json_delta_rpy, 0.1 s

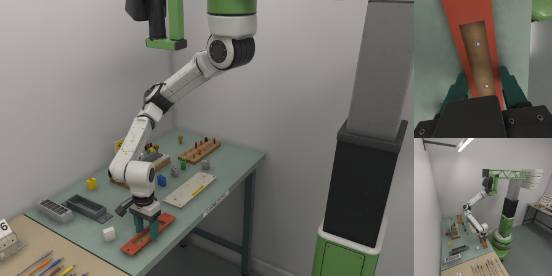R 501 245 826, 0 0 -100, -100 2 0, 53. Base. Camera -170 939 1614, 48 -77 -43, -85 -53 -1

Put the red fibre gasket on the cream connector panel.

{"arm": {"position": {"x": -0.3, "y": -0.9, "z": 5.0}, "grip": 0.54}}
